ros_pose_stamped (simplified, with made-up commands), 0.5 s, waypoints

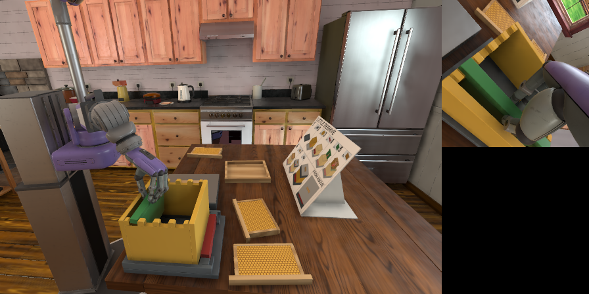R 401 -506 155, -18 -18 -97, 98 -15 -15, 14, tips 15 32 122, 21 61 122, 4 61 123, -12 59 120, -28 59 108. Base. Camera 549 -1034 494, 8 93 -37, 99 -10 -3
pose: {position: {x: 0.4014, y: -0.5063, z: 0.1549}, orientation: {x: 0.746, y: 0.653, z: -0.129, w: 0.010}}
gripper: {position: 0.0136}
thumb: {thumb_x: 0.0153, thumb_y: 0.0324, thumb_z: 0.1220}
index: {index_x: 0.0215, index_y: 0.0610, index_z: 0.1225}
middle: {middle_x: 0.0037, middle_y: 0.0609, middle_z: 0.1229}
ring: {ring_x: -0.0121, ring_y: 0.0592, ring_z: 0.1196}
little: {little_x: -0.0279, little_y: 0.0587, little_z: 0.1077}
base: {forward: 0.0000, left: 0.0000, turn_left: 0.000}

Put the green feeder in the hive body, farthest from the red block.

pose: {position: {x: 0.4014, y: -0.5063, z: 0.1569}, orientation: {x: 0.747, y: 0.653, z: -0.123, w: 0.014}}
gripper: {position: 0.0177}
thumb: {thumb_x: 0.0152, thumb_y: 0.0308, thumb_z: 0.1221}
index: {index_x: 0.0213, index_y: 0.0633, index_z: 0.1227}
middle: {middle_x: 0.0037, middle_y: 0.0636, middle_z: 0.1231}
ring: {ring_x: -0.0124, ring_y: 0.0617, ring_z: 0.1199}
little: {little_x: -0.0279, little_y: 0.0611, little_z: 0.1077}
